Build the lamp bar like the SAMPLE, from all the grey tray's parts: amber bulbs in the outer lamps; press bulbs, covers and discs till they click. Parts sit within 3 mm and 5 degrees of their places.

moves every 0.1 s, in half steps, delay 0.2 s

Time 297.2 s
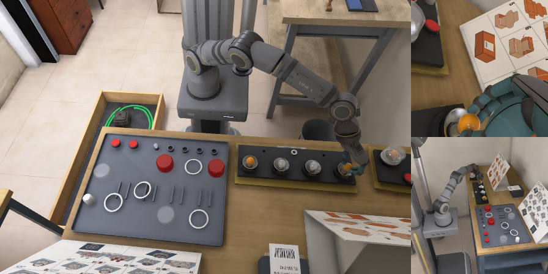C557 R607694346500600500552500415017t512523604i520553605m505552605e528635413

hold
hold
R498502499t501515496i499493498m499494497
R498504499t503526491i498488496m499489495
R498508499t504533486i497484494m499485493
R498514499
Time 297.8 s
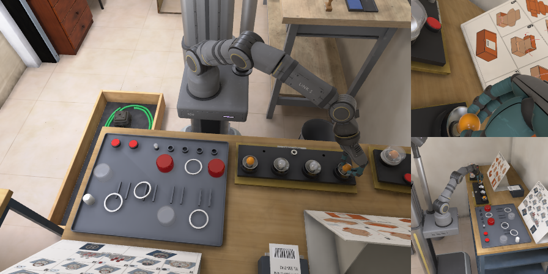C557 R607695346500600500553500415017t512523604i520553605m505552605e528635413

R498520499
R498526499
R499532497
R499538497i497484494m500485493
R499538497
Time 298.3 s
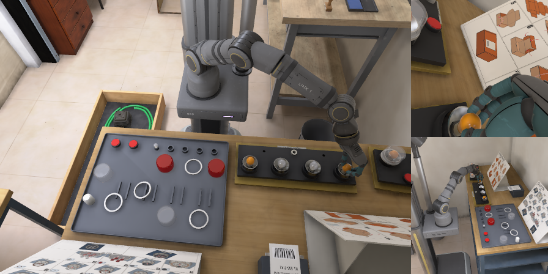C557 R607695346501600499553499415015t512524604i520552605m504551605e528635413

hold
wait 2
R499524497
R499512497
R499500497
R499492497
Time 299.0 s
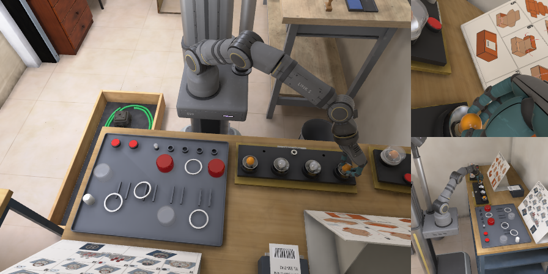C557 R607695347501600499553498415015t511524604i520552605m503551604e528635413

R499490497
hold
hold
hold
Rt504525490i499489495m501489494
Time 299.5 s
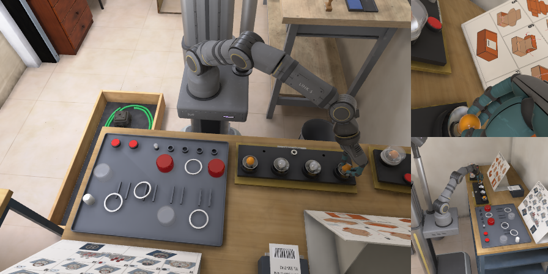C557 R607695346500600500553500415014t511524604i519551605m503550605e528635413

Rt501509498i500496499m501496498
Rt500499500i500501500m500501500
Ri499501500m499501500
Rt500499500i499502500m499502500
Rt500499500i499503500m499503500
Rt500496499i500506500m500506500
Rt501495499i500506500m501507500
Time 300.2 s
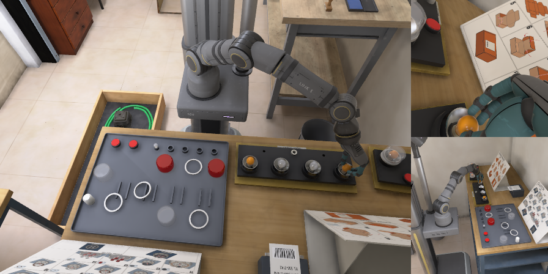C557 R607694346500600500553500415019t512521605i519553605m503552605e528635413

Rt501498500i501505500
Rm502503500
hold
hold
hold
hold
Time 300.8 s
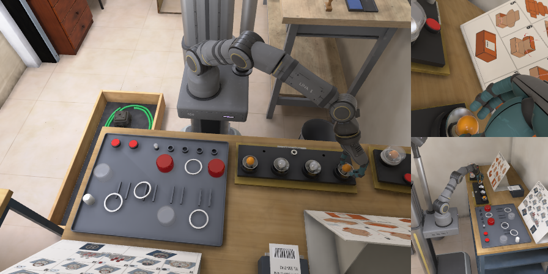C557 R607694346500600500553500415030t512518605i520560605m505560605e528635413

R496498500
hold
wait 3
R496472500
R486446502t500504500i500498500m500497500
R452428504500502500500i500499500m500498500
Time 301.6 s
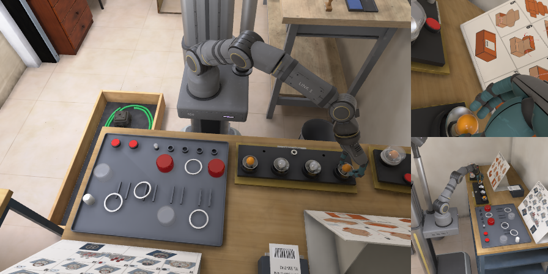C557 R607694346500600500553500415030t512518605i520560605m505560605e528635413

R413430508500504500500t501508499i500497500m500496499
R377448509500506500500t500502500i500499500m500499500
R355470513t500499500i500499500
R346488513502506501500
R342496513502506501500
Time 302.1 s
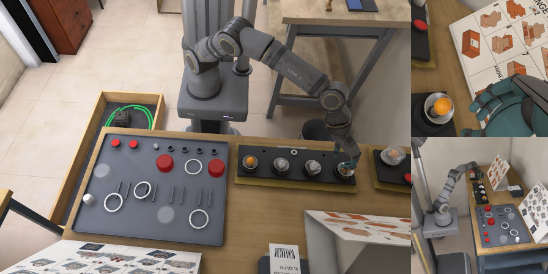C557 R595683347500600500551499414021t513524604i520558605m505557605e520626417

R341498515502506501500
R339500514502506501500
R339500514502506501500
R342500513502508501500
R342500513
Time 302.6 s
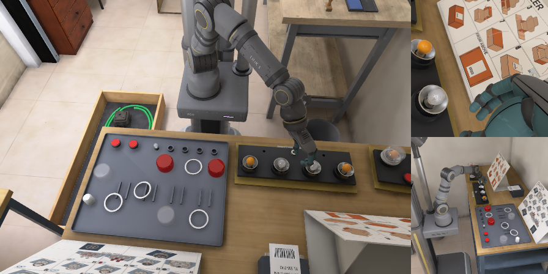C557 R565682350501600500548500412024t512521604i520558605m505557605e504614429

R342500513500508500500
R341500515
R341498515499506502500
R340498517499506502500
R342498518502506501500
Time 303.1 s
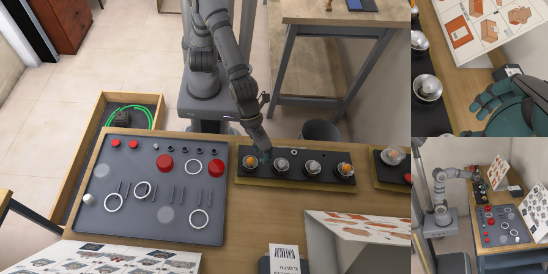C557 R535682353501600500544500410024t512521604i520558605m505557605e497610444

R344500523502506501500
R344500527502506501500
R346500533500506500500
R346498537500506500500
R348500542500506500500
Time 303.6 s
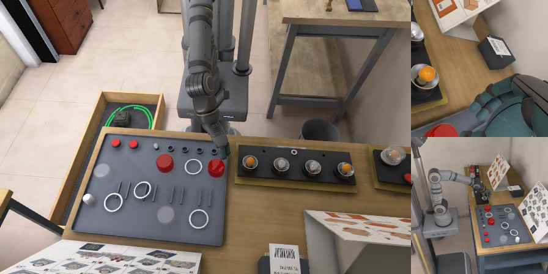C557 R505682357500600500540500408024t512521604i520558605m505557605e496609453

R349500549499506502500
R353500556499506502500
R355500561501506503500
R358506564502506501500
R362518564502506501500
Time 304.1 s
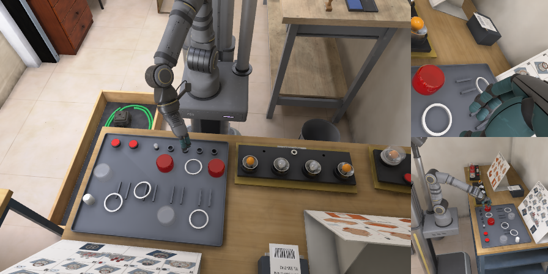C557 R476682366500600499536499407024t512521604i520558605m505557605e495609456

R384552555
R413582541500504500500
R449598525
R474592512502502501500
R491564505
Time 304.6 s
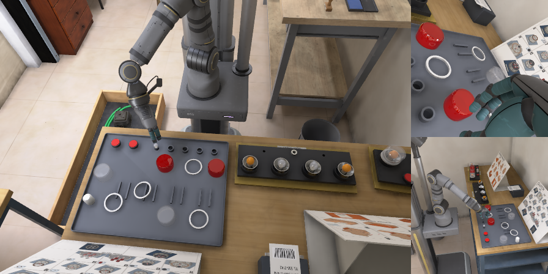C557 R454690377501600500533499406024t512521604i520558605m505557605e491609452

hold
hold
hold
hold
hold
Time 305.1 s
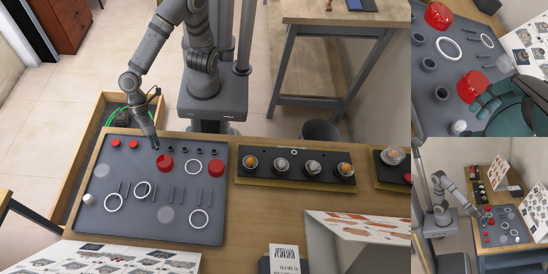C557 R452700378500600500533500406024t512521604i520558605m505557605e488610446

hold
hold
R500500496
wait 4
R500510500
R500520500
R500532500
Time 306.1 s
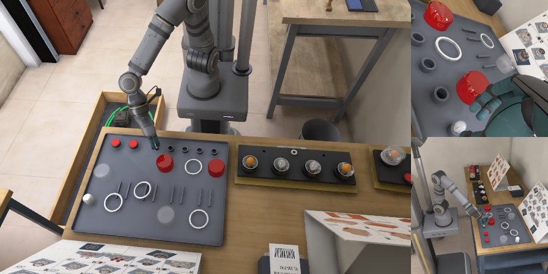C557 R452700377500600500533500406024t512521604i520558605m505557605e487610445

R500536500
R501528498
hold
hold
R498502499t500503500i500498500m500497500
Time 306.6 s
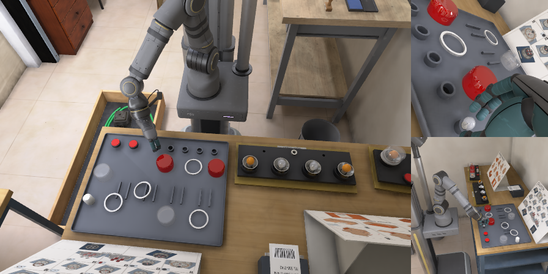C557 R452705377500600500533500406024t512521604i520558605m505557605e486610443

Rt500505500i500495500m500495500
Rm500495500
Rt500504500i500495500m500495500
Rt500504500i500495500m500496500
Rt500501500i500499500m500499500
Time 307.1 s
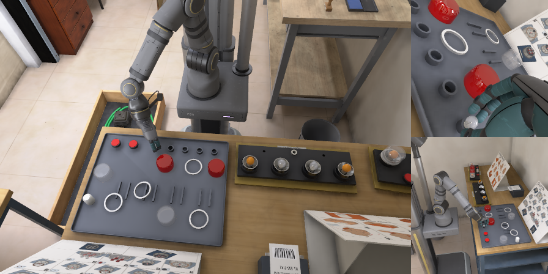C557 R452706377500600500533500406016t513525604i520554605m505553605e486611442

Rt500505498i499498499m500497498
Rt501510497i499496499m500495498
Rt501512496i499495498m500495498
Rt501510497i499495498
Rt501510497i499494498m499495498
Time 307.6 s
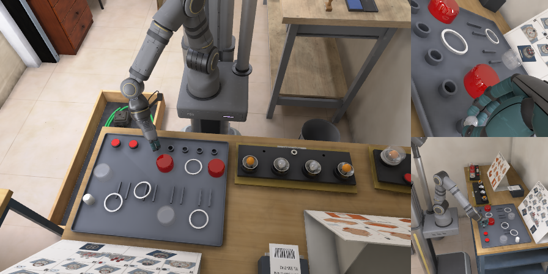C557 R452706377500600500533500406009t513529604i520551605m506549605e486611442

hold
hold
R500492500
R500484500
R500468500
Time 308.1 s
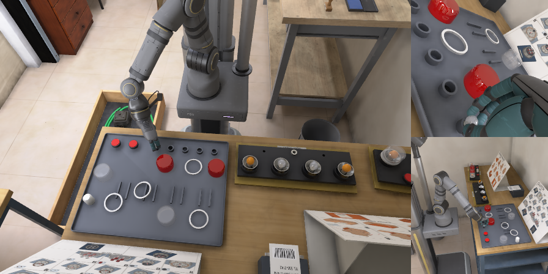C557 R452706377500600500533500406007t513530604i520550605m505549605e486611442

R501450498
R505420494
R514396484
R540396461
R566414438
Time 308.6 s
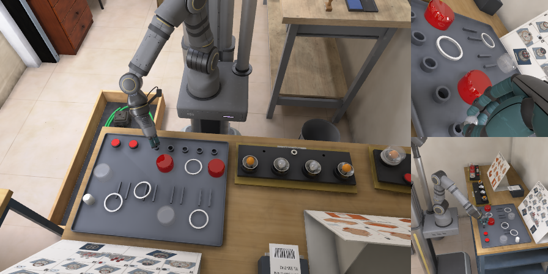C557 R452699377500600500533500406007t513530604i520550605m505549605e488610446

R590446416500498500500
R603472405
R613490407
R623498414t500509497
R633500431
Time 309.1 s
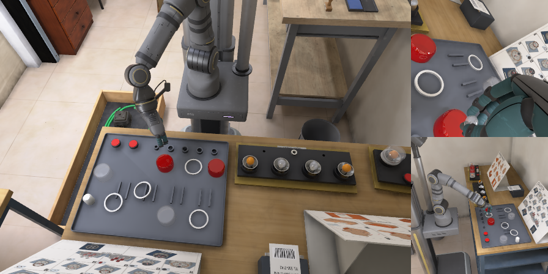C557 R464684366500600501533501406007t513530604i520550605m505549605e492609451

R641500448498498499500
R647500469
R649500483
R649498496
R651498508
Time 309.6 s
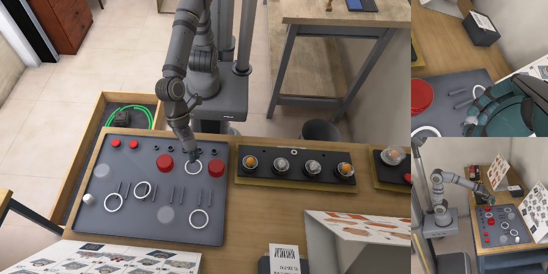C557 R489684353500600501534501406007t513530604i520550605m505549605e493609448

R650498519498498499500
R649500525
R648500528
R646500532501498498500
R646500532
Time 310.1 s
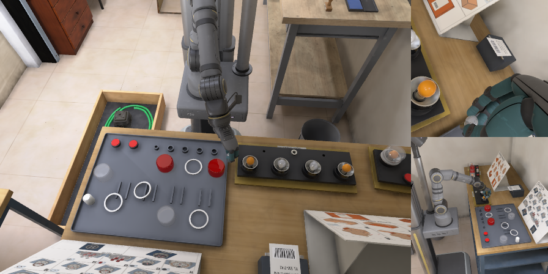C557 R518684354499600500535500406007t513530604i520550605m505549605e496609450

R645498534
R648498533
R647500535
R642512532
R632526530499498497500
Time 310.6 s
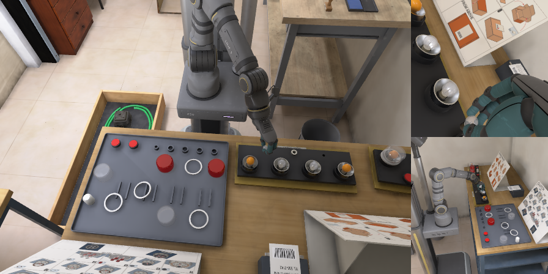C557 R546684361499600500536500407007t513530604i520550605m505549605e498609448

R600542522e519514430
R566552515
R534542507t499509497
hold
hold
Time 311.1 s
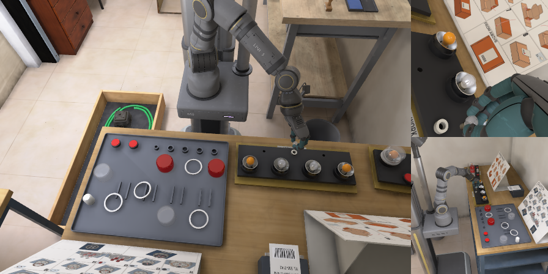C557 R569689366500600500537500407007t513530604i520550605m505549605e502611436

R498502499500500500500
hold
hold
R498514499
R498530499
R498540499
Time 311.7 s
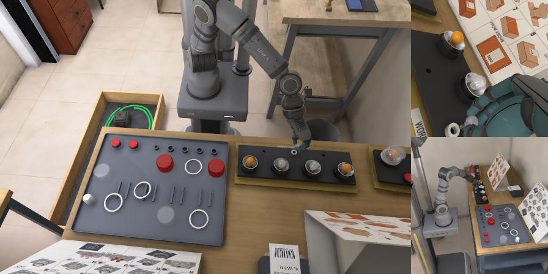C557 R571692366500600500537500407007t512530604i520550605m505549605e503612434

R496538498
hold
hold
R498504499
hold
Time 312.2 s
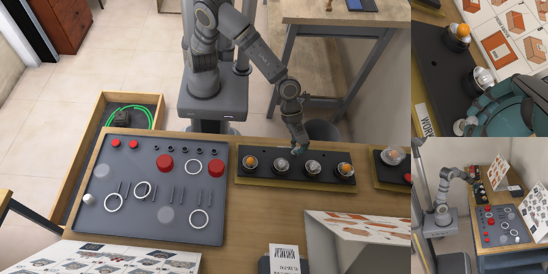C557 R571698366500600500537500407007t512530604i520550605m505549605e504613431

R498500499
hold
hold
hold
hold
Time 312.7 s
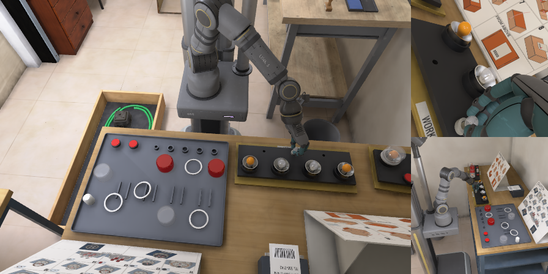C557 R571699366500600500537500407007t512530604i520550605m505549605e504613431

R496500500
hold
hold
hold
Rt501507498i499495499m500497499
Rt500502500i500498500m500499500
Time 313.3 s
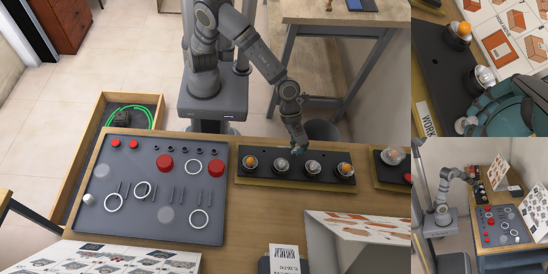C557 R571699366500600500537500407007t512530604i520550605m505549605e504613431

Rt500499500i500501500m500501500
Rt500499500m500501500
Rt500499500i500502500m500502500
Ri500501500
hold
